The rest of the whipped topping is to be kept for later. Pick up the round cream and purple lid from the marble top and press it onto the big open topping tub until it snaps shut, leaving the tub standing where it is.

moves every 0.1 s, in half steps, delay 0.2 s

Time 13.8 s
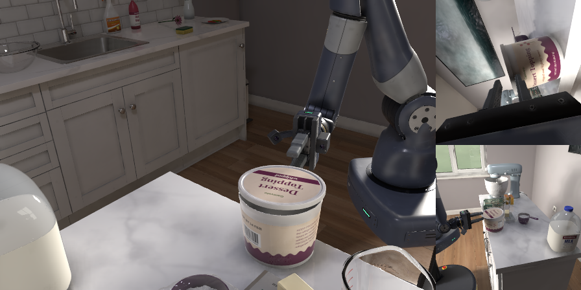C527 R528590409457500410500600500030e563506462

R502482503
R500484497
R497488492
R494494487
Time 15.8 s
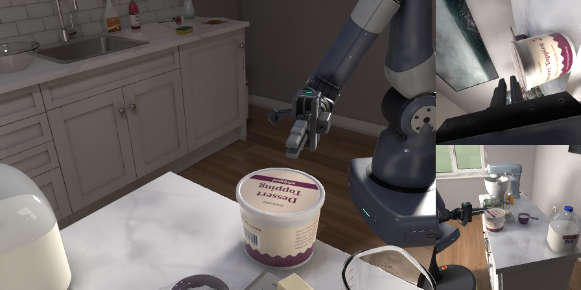C527 R526581404459517411507599515002e592497458

R475512440530500486500
R479508453524502488500
R485504469515502494500
R492502486508500497500
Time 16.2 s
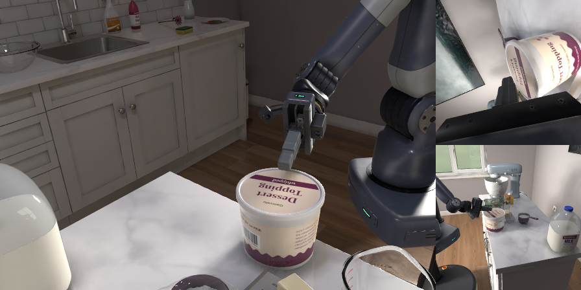C527 R520583391461538416516592535000e596496456

hold
hold
R501512502
R501522502
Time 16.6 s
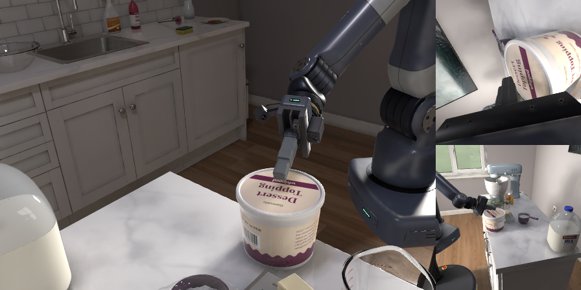C527 R519584388462544419518590540000e596497455

R500524500
R500518500
R501516502
R501516502
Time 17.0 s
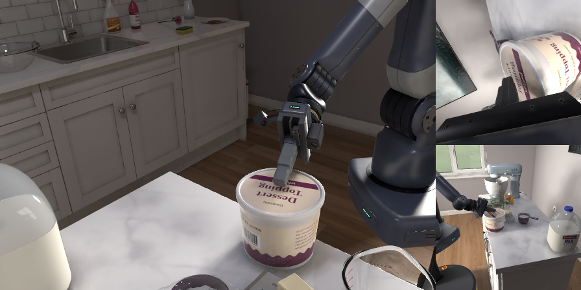C527 R519588387462543419518590539000e592497454

R501522502
R501526502
R501530502
R501534502
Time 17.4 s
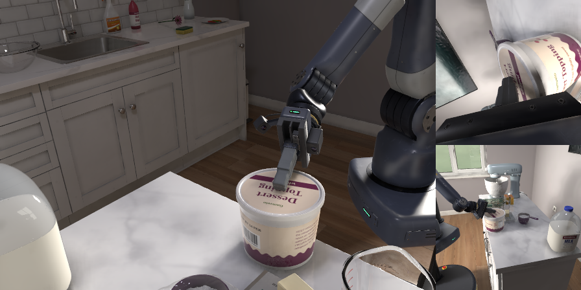C527 R519589388461541418517591538000e589497453

R501534502
hold
hold
R501506502
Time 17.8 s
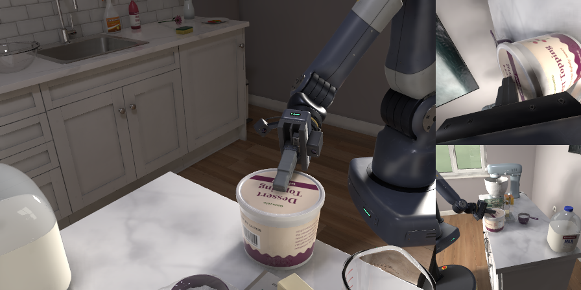C527 R519590388461539417516592536000e588498452

R501478502510500493540
R504454509507500495540
R509438520500500500540
R519442541495500503540
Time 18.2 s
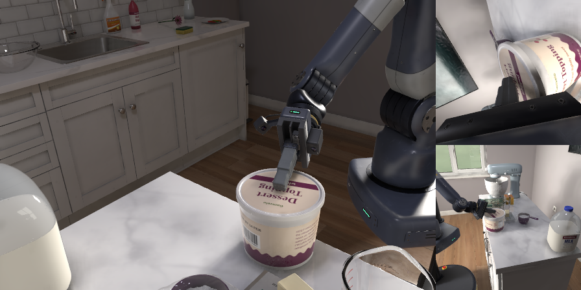C527 R519586388462542418518591538007e595497455

R529448558491500504540
R533454567489500505500
R533460567489500505500
R525470553492500503500
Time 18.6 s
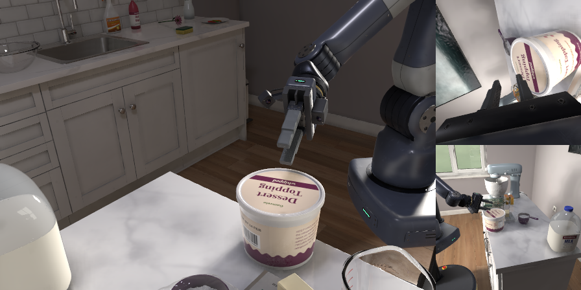C527 R524574397461538416516593534043e611496459

R515478536494500502500
R507488517
hold
R500500500
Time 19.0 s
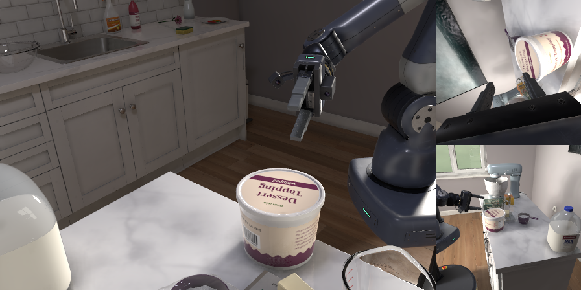C527 R528568408460533414514595529060e618497459

hold
hold
hold
hold
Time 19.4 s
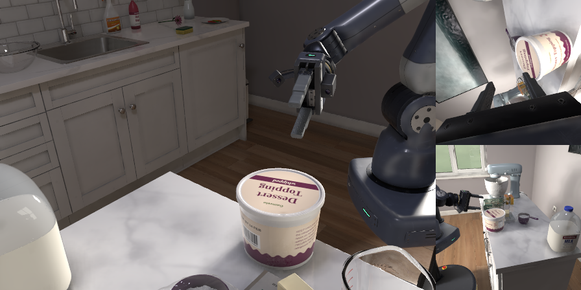C527 R529568408460532414514595529060e618497459

hold
hold
hold
hold
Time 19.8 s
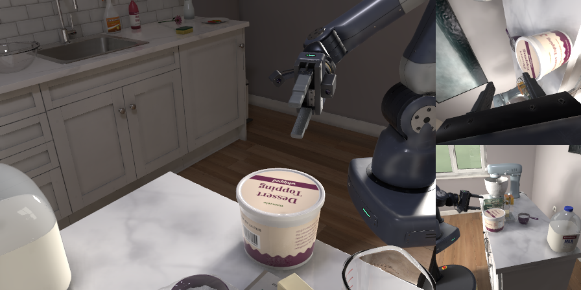C527 R529568408460532414514595529060e618497459

done
